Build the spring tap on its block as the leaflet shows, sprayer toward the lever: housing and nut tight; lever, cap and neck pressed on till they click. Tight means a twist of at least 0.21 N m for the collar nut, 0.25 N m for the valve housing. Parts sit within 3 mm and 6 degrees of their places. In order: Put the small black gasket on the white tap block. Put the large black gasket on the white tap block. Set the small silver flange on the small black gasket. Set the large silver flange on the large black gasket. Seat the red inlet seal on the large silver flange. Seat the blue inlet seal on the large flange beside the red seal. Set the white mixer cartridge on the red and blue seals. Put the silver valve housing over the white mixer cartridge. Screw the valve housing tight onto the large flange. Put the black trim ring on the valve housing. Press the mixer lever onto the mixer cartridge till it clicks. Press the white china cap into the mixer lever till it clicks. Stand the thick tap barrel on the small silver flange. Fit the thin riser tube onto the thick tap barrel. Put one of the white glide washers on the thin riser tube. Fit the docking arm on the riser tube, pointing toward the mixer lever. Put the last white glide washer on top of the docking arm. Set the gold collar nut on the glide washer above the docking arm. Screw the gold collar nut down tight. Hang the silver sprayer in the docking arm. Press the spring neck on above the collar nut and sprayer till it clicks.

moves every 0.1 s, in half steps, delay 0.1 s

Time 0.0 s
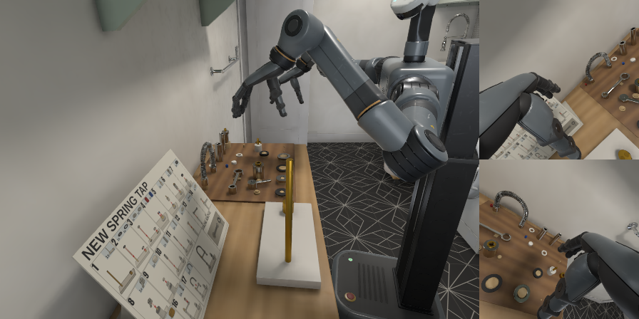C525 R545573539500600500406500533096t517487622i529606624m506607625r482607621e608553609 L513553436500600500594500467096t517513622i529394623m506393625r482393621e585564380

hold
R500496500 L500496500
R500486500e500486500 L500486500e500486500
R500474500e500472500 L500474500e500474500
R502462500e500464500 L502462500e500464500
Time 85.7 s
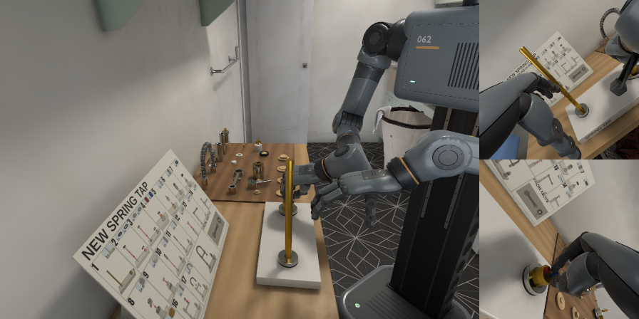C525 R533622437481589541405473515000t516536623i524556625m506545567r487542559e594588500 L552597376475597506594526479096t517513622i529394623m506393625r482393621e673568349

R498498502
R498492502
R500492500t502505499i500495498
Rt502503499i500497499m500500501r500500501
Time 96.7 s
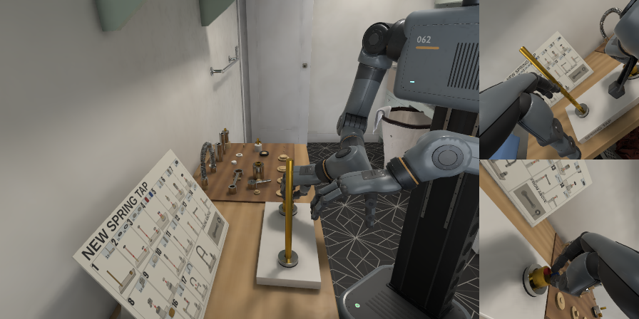C525 R533622436480589541406470517000t516536623i524555625m506544568r487541560e598589497 L552597376475597506594526479096t517513622i529394623m506393625r482393621e673568349

R500500500503500504500
R500500498507500507500
R500502498507500507500
R500502498508498509500
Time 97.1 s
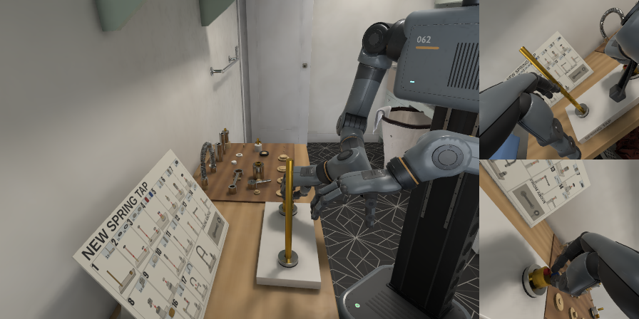C525 R533622436476586545407466516000t516536623i524555625m506544568r487541560e597588496 L552597376475597506594526479096t517513622i529394623m506393625r482393621e673568349

R500502498508498509500
R498502500508500509500
R498502498508500509500
R500502498510500508500
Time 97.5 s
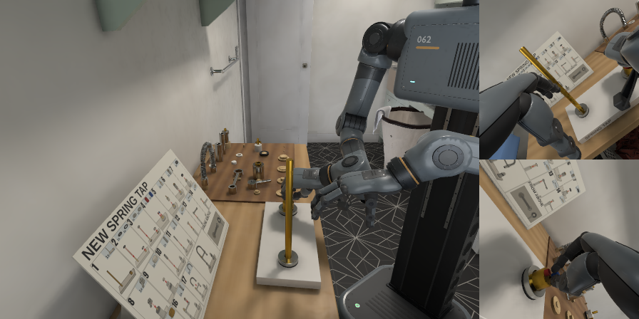C525 R533622436470581550410459513000t516536623i524555625m506544568r487541560e596588495 L552597376475597506594526479096t517513622i529394623m506393625r482393621e673568349

R500502500510500508500
R500502500508500509500
R498502500508500509500
R498502498506500509500i499495499
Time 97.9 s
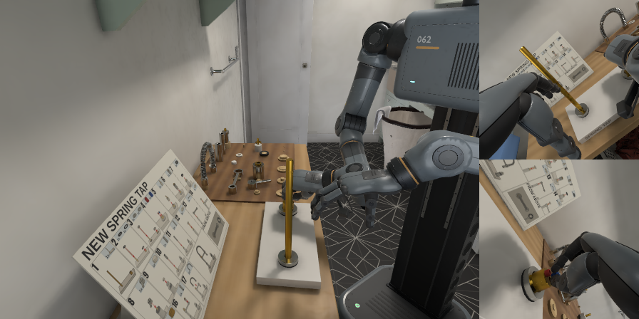C525 R533622436465576555413452510000t516536623i524555625m506544568r487541560e595588494 L552597376475597506594526479096t517513622i529394623m506393625r482393621e673568349

R498502498506500509500
R500500498508500509500
R500500498508500509500
R500500498508500509500t502504499
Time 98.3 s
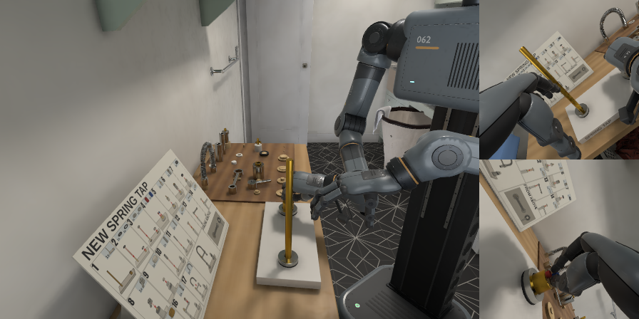C525 R532622435460570559416446507000t516536623i524555625m506544568r487541560e594588492 L552597376475597506594526479096t517513622i529394623m506393625r482393621e673568349

R500500500505502507500
R500502500505502507500
hold
hold
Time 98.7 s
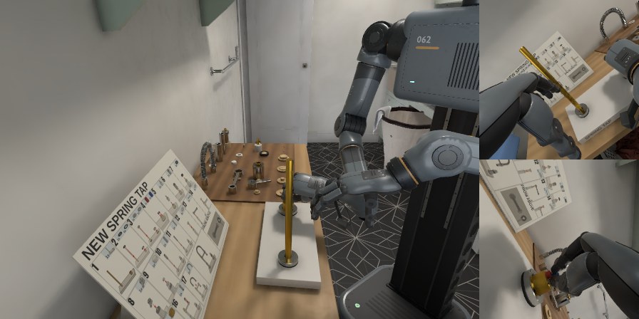C525 R532622435457565562419441505000t517536623i524555625m506544568r487541560e593587490 L552597376475597506594526479096t517513622i529394623m506393625r482393621e673568349

hold
R500500500496500499500
R500498502493500497500
R500498502491498496500
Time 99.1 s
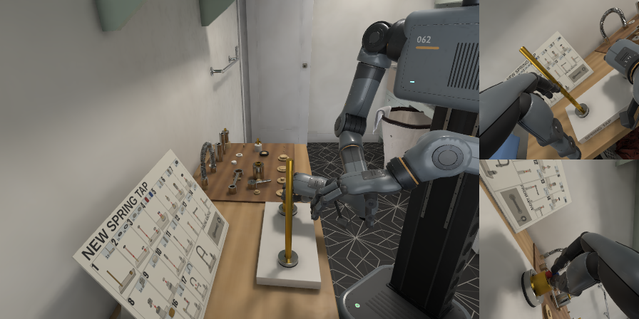C525 R532622435458568560418443507000t517536623i524555625m506544568r487541560e594587491 L552597376475597506594526479096t517513622i529394623m506393625r482393621e673568349

R500500502491498496500
R500498502491500496500
R500498502491500496500
R500500502491500498500
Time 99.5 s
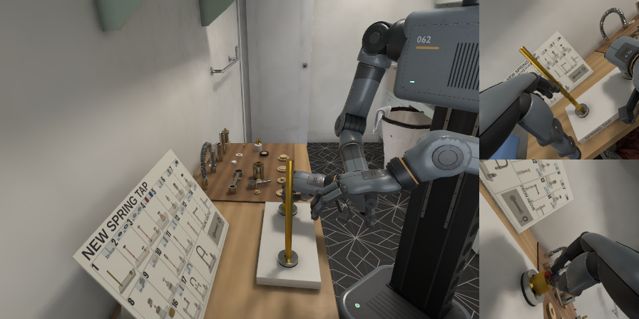C525 R532622435460573555416446510000t517536623i524555625m506544568r487541560e595588493 L552597376475597506594526479096t517513622i529394623m506393625r482393621e673568349

R500500502489500498500
R500500502489500496500
R500500502491500496500
R502500500491500498500
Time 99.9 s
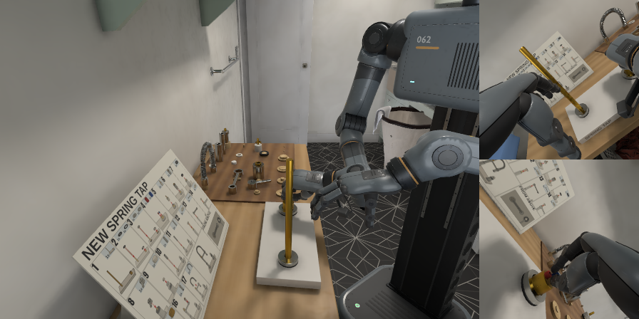C525 R532622436462578549415449514000t517536623i524555625m506544568r487541560e596588495 L552597376475597506594526479096t517513622i529394623m506393625r482393621e673568349

R502498500489500498500
R500498502489500496500
R500500502489500496500
R502500502491500498500
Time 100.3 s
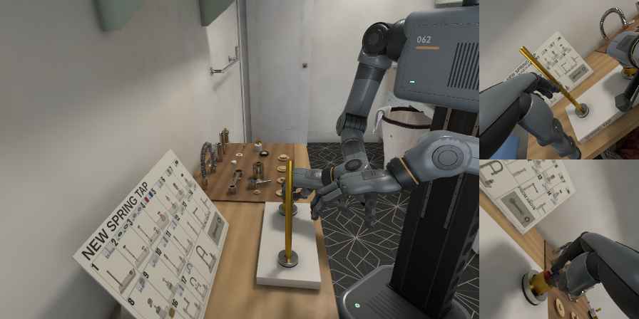C525 R532622436464583543414453518000t517537623i524555625m506544568r487541560e597589497 L552597376475597506594526479096t517513622i529394623m506393625r482393621e673568349

R502500502491500498500
R500500502489500498500
R500500502489500498500
R500500502489500498500e500500510
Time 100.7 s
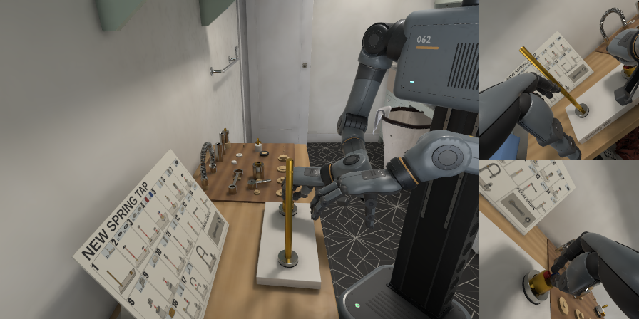C525 R533622436465587536413456522000t517537623i524555625m506544568r487541560e599589499 L552597376475597506594526479096t517513622i529394623m506393625r482393621e673568349

R502500502489500498500
R502500502489502498500
R500500500489502498500
R500498500489500498500t500501500r500500501
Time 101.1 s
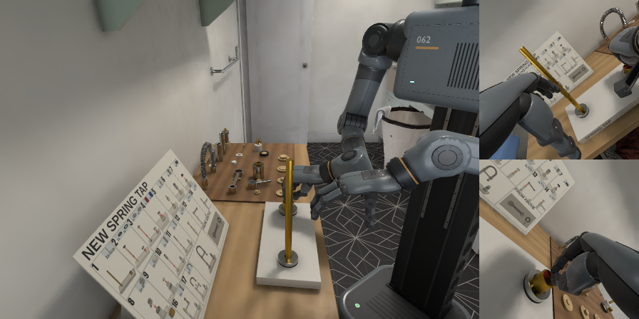C525 R533622436467590529412460526000t517539623i524552624m506544568r487541560e600589501 L552597376475597506594526479096t517513622i529394623m506393625r482393621e673568349

R500498500489500498500
hold
Rt500502500
Rt500502501i500499501m500500507r500499505
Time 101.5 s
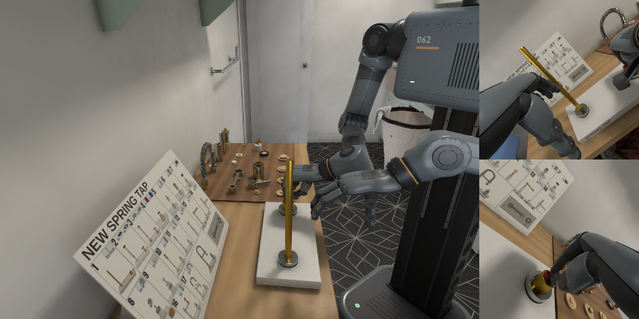C525 R533622436468591525412462528000t517539623i524552624m506544568r487541561e601589502 L552597376475597506594526479096t517513622i529394623m506393625r482393621e673568349

Rt500503501
Rt500503500
Rt500503499i500496498m500500501
Rt500505498i499493497m500500497r500500498
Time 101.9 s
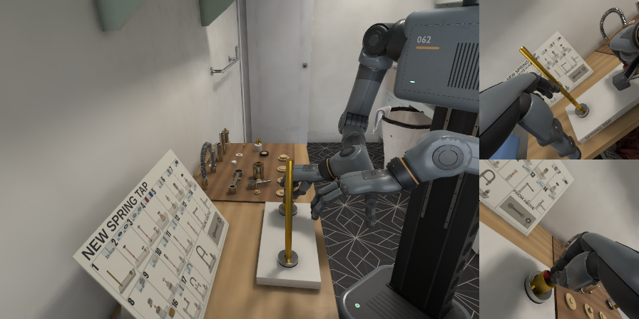C525 R533622436468591525412462528000t517540624i524552625m506544575r487540566e601589502 L552597376475597506594526479096t517513622i529394623m506393625r482393621e673568349

R502496500t501503498i500496498r500500497
R503488495t501504499i500495499m500500497
R503482493m500500497r500500497
R502480491500498500500m500500497r500501498
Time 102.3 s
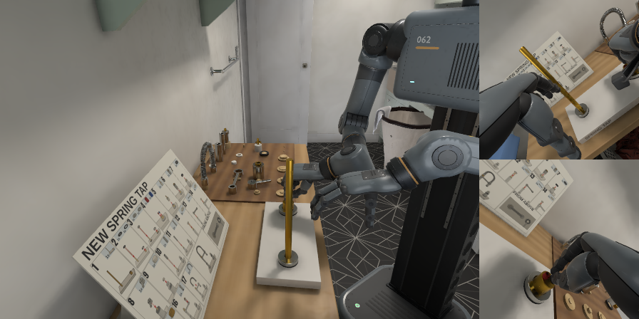C525 R533620435468591525412462528000t516540624i524551625m506544571r487540563e601589502 L552597376475597506594526479096t517513622i529394623m506393625r482393621e673568349

R503480493
R503482493t501505498i500495498r500501499
R503488495t501506498m500500499
R502494498t501507498i499493498m500500499r500500499
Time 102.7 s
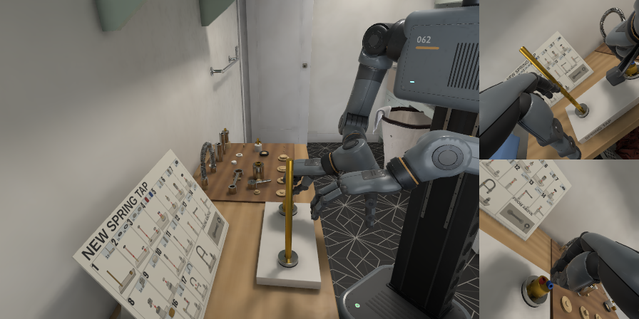C525 R534616434468591525412462527000t516540623i524550625m506544569r487541561e600589501 L552597376475597506594526479096t517513622i529394623m506393625r482393621e673568349

Rt501507498m500500498r500501498
Rm500500498
Rt501502499i500502500
Rt501485502i502521504m500500501
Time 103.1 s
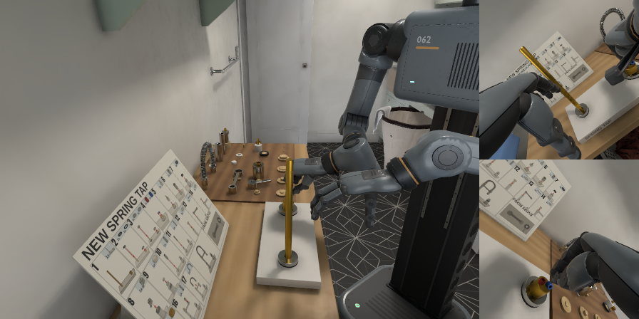C525 R534616434468591525412462527000t515540624i524549624m506544567r487542559e600589501 L552597376475597506594526479096t517513622i529394623m506393625r482393621e673568349

Rt500471503i504543503m500500505r500499503
Rt500455500i504548501m500499507r500498506
Rt501463498i504541496m500500506r500498507
Rt501473495m500500504
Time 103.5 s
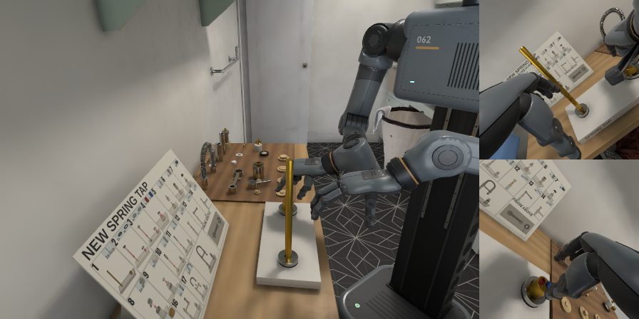C525 R534616434468591525412462527052t516501625i528594627m506543573r487540565e600589501 L552597376475597506594526479096t517513622i529394623m506393625r482393621e673568349

hold
Rt500493498
hold
R500500500498500498500t500510502i499495501
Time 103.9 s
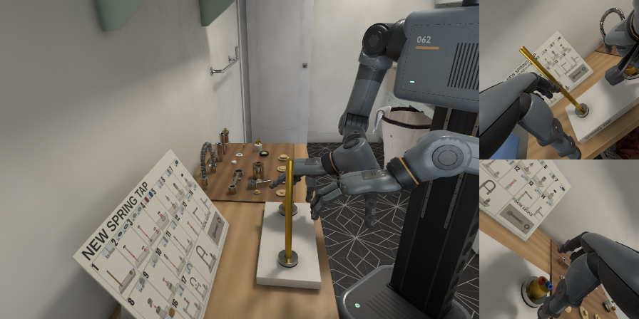C525 R534616434468591525412462527071t516487622i529604624m506544575r487540567e600589501 L552597376475597506594526479096t517513622i529394623m506393625r482393621e673568349

R500500502495500497500t500515501i499489501
R501500504495502497500t500511501i499489500
R499502504493502495500t500508498i499492499
R498500502493502495500t500508493i499493493
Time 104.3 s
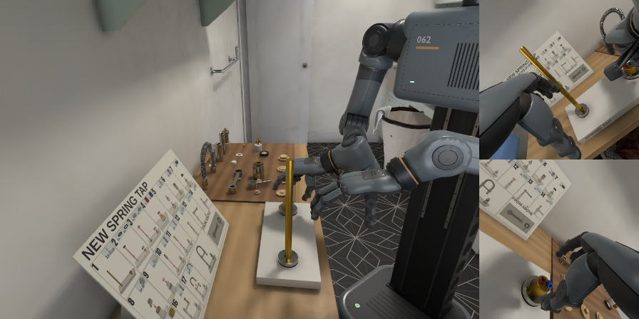C525 R534616434471593521411466529051t517501623i528591625m506544575r487540567e601589501 L552597376475597506594526479096t517513622i529394623m506393625r482393621e673568349

R499500504493502495500t500514485i499489487
R499500504493502495500t500512486i499488485
R499500504493502495500t500510490i499490489
R499500504493502495500t500510496i499490495
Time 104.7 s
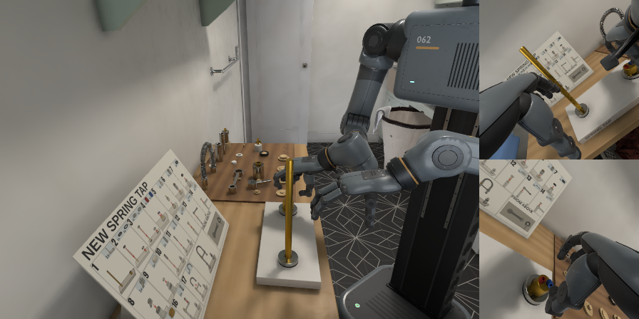C525 R534616435475595517410471533028t517516609i527577610m506544575r487540567e602589502 L552597376475597506594526479096t517513622i529394623m506393625r482393621e673568349

R499500504493500495500i499490499
R498500502493500497500t500504500i499495500
R498500502493502497500i499495500
R499502504493504495500
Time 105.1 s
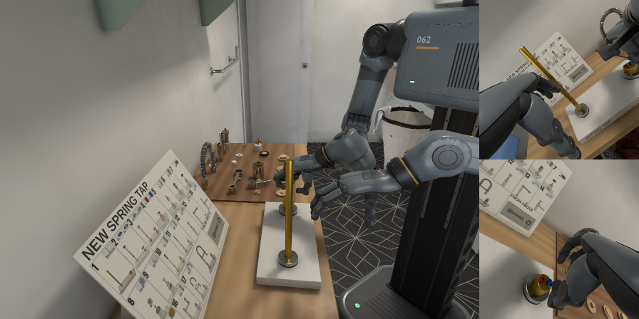C525 R534616435478597512410475535017t517523608i526569609m506544575r487540567e604590503 L552597376475597506594526479096t517513622i529394623m506393625r482393621e673568349

R499502504493502495500t501501500
R501500504493502495500t500503500
R499500504493502495500t500500499i500499500
R499500504493502497500t500502499i500497499m500500499r500500499
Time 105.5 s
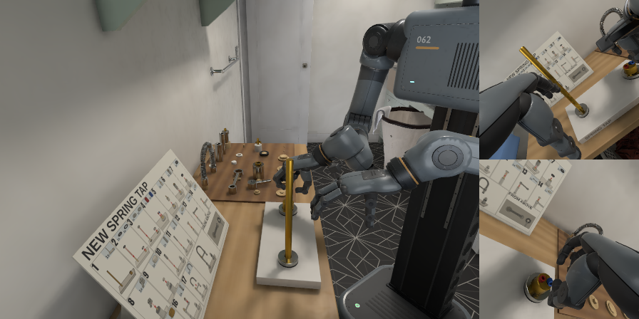C525 R533617436482598507409481538014t517524608i526566609m506544575r487540567e605590503 L552597376475597506594526479096t517513622i529394623m506393625r482393621e673568349

R499500504493502497500t500501500i500499500m500500501r500501500
R499500504493502495500t500502500i500498499m500500499r500500499
R499500504493504495500i500502500m500500501r500500501
R499502504491504498500t500501500
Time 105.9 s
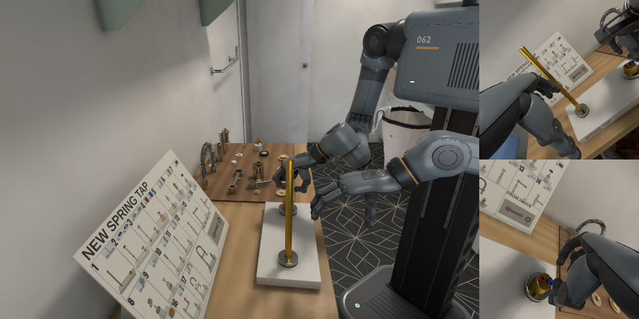C525 R533617437485599502410486541012t517526607i526564608m506544575r487540566e607590504 L552597376475597506594526479096t517513622i529394623m506393625r482393621e673568349

R499502504491502498500i500502501
R499500504493502495500
R498500502493502495500
R499500504493504497500
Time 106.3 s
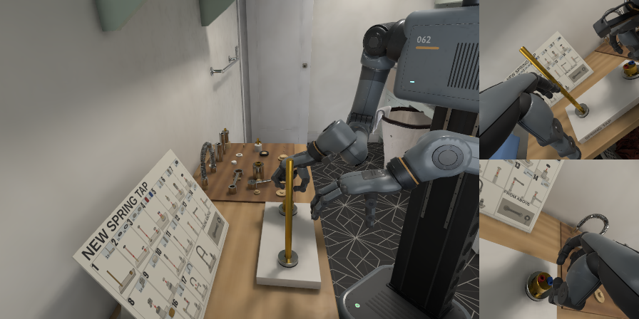C525 R533617437488599496410491543012t517527607i526566609m506544575r487540567e608590504 L552597376475597506594526479096t517513622i529394623m506393625r482393621e673568349

R501500504493504497500
R501502504491502498500
R499502504491502498500
R499500504493504495500e497500507
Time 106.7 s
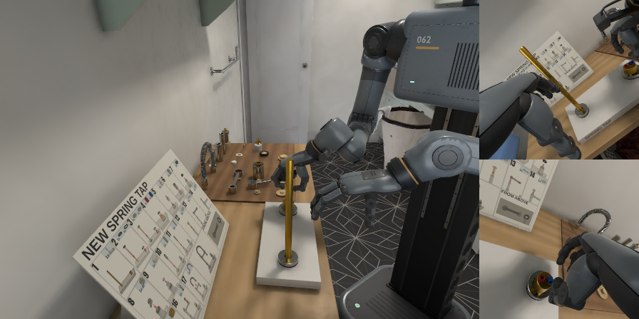C525 R533618438490599490411495545012t517527607i526566609m506544575r487540567e610590505 L552597376475597506594526479096t517513622i529394623m506393625r482393621e673568349

R498500502493504495500
R498504502493502497500e494498511
R500510502493502497500
R501514504496502499500
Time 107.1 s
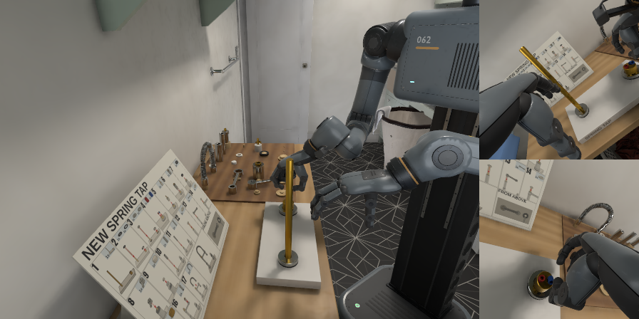C525 R533619438493599485412500548012t517527607i526566609m506544575r487540567e609590507 L552597376475597506594526479096t517513622i529394623m506393625r482393621e673568349

R500518502
R500522500
R500524500
R500518500
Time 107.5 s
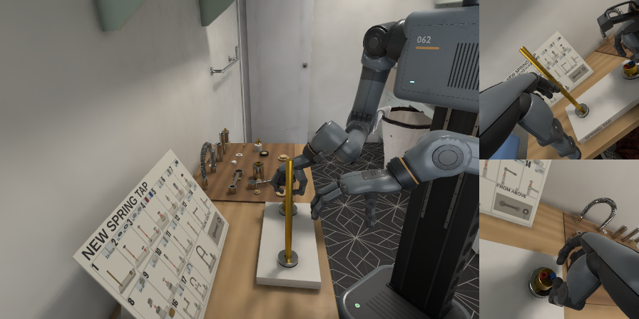C525 R533623439493599485412501548012t517527607i526566609m506544575r487540567e610590508 L552597376475597506594526479096t517513622i529394623m506393625r482393621e673568349

hold
hold
hold
R500506500
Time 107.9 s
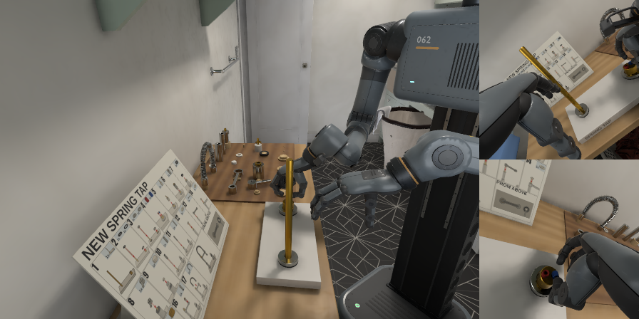C525 R533624438493599485412501548012t517527607i526566609m506544575r487540567e610590508 L552597376475597506594526479096t517513622i529394623m506393625r482393621e673568349

R500512500500498500500
R500514500
R500514500500498500500
hold
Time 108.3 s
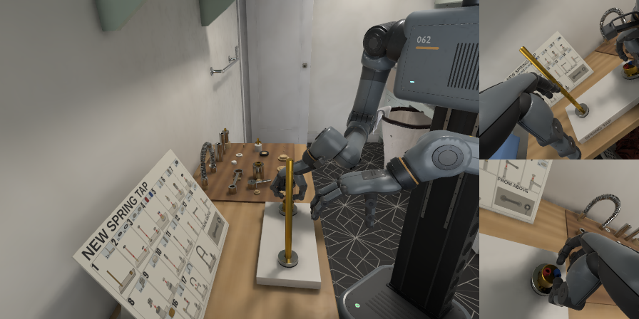C525 R533627438493599485412501547012t517527607i526566609m506544575r487540567e610590508 L552597376475597506594526479096t517513622i529394623m506393625r482393621e673568349

hold
Rt500503500i500497500
Rt500505500i500495500
Ri500495500
Ri500495500
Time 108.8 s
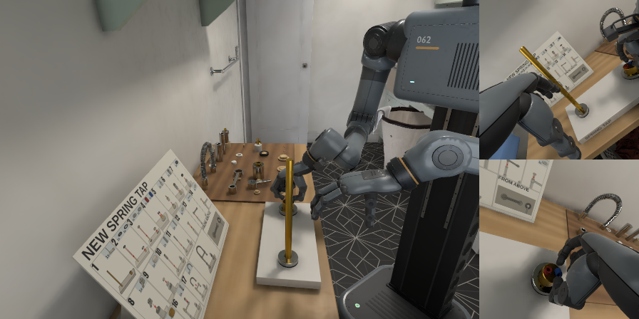C525 R533627438493599485412501547008t517530607i525563609m506544575r487540567e611590508 L552597376475597506594526479096t517513622i529394623m506393625r482393621e673568349

Ri500495500
Rt500501500i500495500
Rt500502500i500499500
Rt500499500i500498499m500500499r500500499
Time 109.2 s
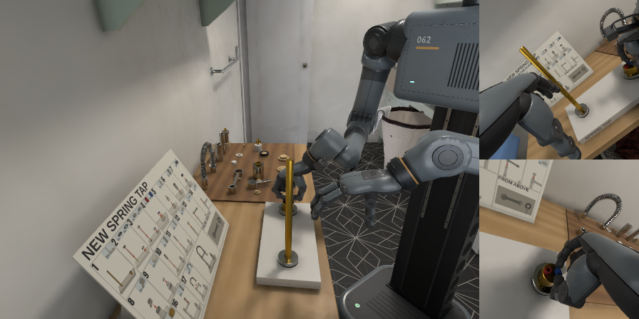C525 R533627438493599485412501547004t517531608i525558610m506544575r487540567e610590508 L552597376475597506594526479096t517513622i529394623m506393625r482393621e673568349

Rt500501499i500497498m500500497r500500497
hold
Rt500503499i499496498m500500497r500500497
Rm500500497r500500497
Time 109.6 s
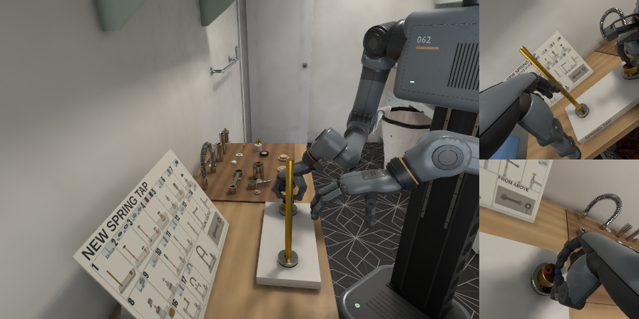C525 R533627438493599485412501547003t517531607i525558609m506544572r487540564e610590508 L552597376475597506594526479096t517513622i529394623m506393625r482393621e673568349

Rm500500497r500500497
Rm500500497r500500497
Rm500500497r500501498
hold
hold
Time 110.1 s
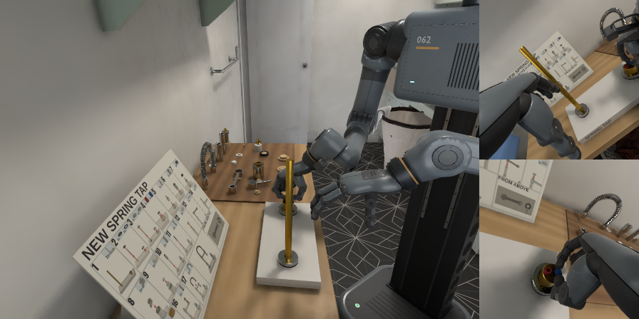C525 R533627438493599485412501547003t517531607i525558609m506544568r487541560e610590508 L552597376475597506594526479096t517513622i529394623m506393625r482393621e673568349

hold
R500500500500498500500
R500500500500496500500
R500500500500494500500
R500500500500494500500
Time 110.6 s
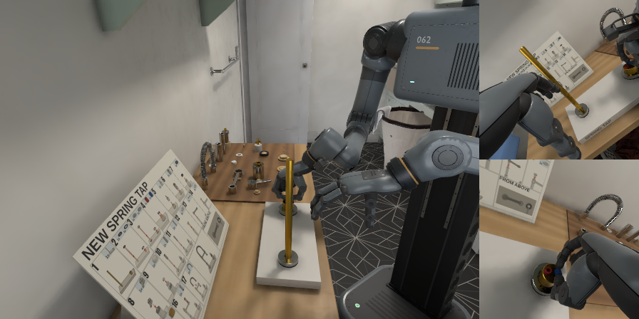C525 R533627438493599484411501545003t517531607i525557609m506544568r487541560e610590509 L552597376475597506594526479096t517513622i529394623m506393625r482393621e673568349

R500500502500496500500
R500500502500496500500
R500500500500496500500t501502499i500498500
R500500500500496500500
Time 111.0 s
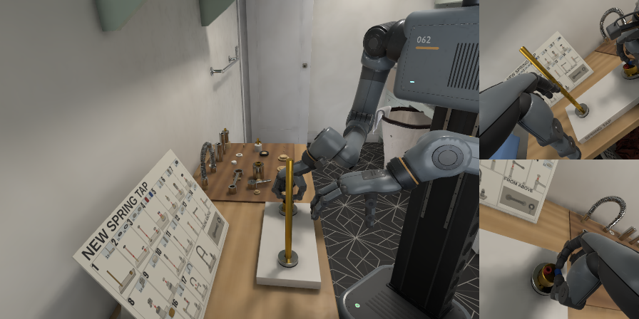C525 R533627439494599484409501542003t517531608i525557609m506544568r487541560e610589510 L552597376475597506594526479096t517513622i529394623m506393625r482393621e673568349

R500500500500494500500m500500501
Ri500497499r500500501
R500500500500496500500
R500500500500494500500
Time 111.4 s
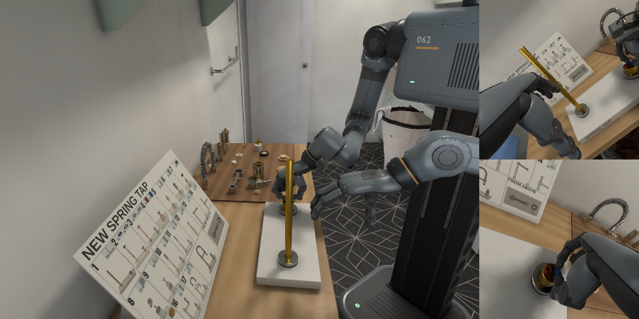C525 R533627438495599484408501539003t517531607i525558609m506544568r487541561e610589511 L552597376475597506594526479096t517513622i529394623m506393625r482393621e673568349

hold
R500500500500496500500
R500500500500494500500
hold
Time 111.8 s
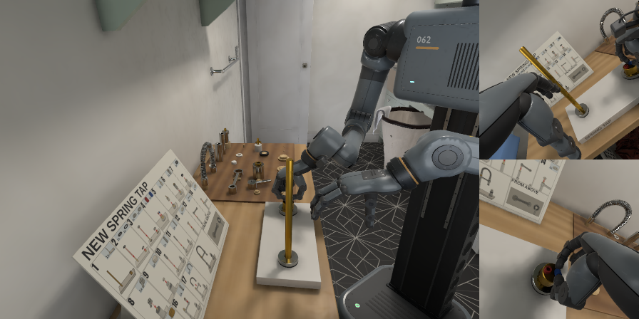C525 R533627438495599484406501535003t517531608i525557609m506544568r487541561e610589513 L552597376475597506594526479096t517513622i529394623m506393625r482393621e673568349

R500500500500496500500
R500500500500494500500e494496511
hold
R500498502500496500500
